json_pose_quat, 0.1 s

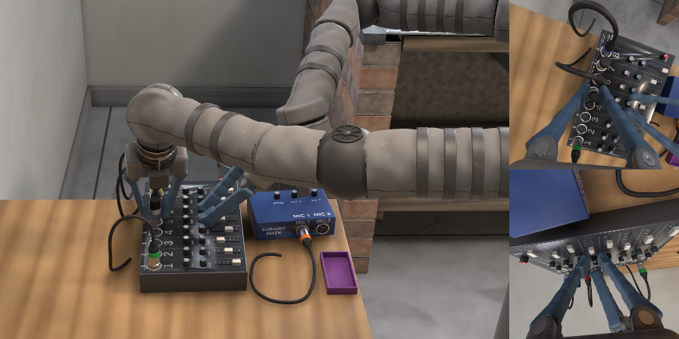R 630 -11 883, 64 12 -76, -19 98 0, 17. L 722 4 892, 10 -29 -95, -95 -32 0, 17. Camera 457 1151 1727, 7 -84 -54, -99 -10 4
{"right": {"position": [0.630, -0.011, 0.883], "rotation": [0.343, -0.089, 0.934, 0.031], "gripper": 0.017}, "left": {"position": [0.722, 0.004, 0.892], "rotation": [0.092, 0.803, -0.575, 0.127], "gripper": 0.017}}

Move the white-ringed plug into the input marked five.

{"right": {"position": [0.630, -0.011, 0.874], "rotation": [0.340, -0.089, 0.936, 0.031]}, "left": {"position": [0.722, 0.004, 0.891], "gripper": 0.033}}
